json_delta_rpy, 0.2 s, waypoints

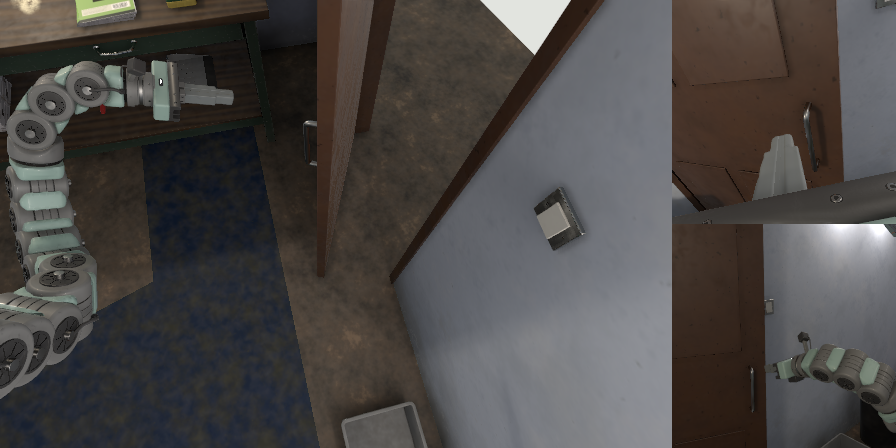R 575 360 1200, 90 -25 -34, -27 -96 0, 0. Base. Camera 494 -239 1916, 20 31 -93, 89 -45 4

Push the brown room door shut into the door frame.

{"arm": {"position": {"x": -0.5, "y": -0.5, "z": -0.3}}, "base": {"forward": 28.5, "left": 6.5, "turn_left": -0.5}}
